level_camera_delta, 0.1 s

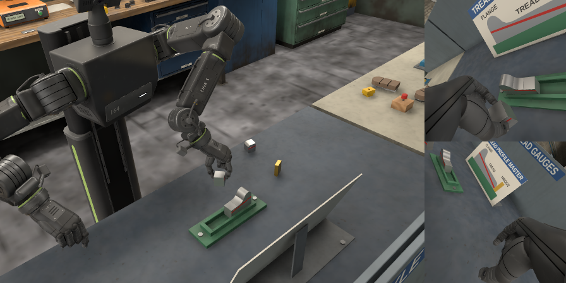R -343 655 568, 0 100 1, 94 0 -35, 27, tips 13 12 105, 12 67 106, 5 37 62, -8 34 55, -18 33 50. L -12 710 839, -1 100 0, -99 -1 14, 15, tips 13 -19 104, 13 -56 105, 6 -38 53, -8 -35 48, -18 -34 43. Base. Camera 806, -3 57 82, 100 5 0

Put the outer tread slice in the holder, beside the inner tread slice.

R500500500500500500501t500500500i500500500m500500499r500500500l500500500 L515478460499540500485t501483496i502516495m500500500r500500500l500499500 B500500500
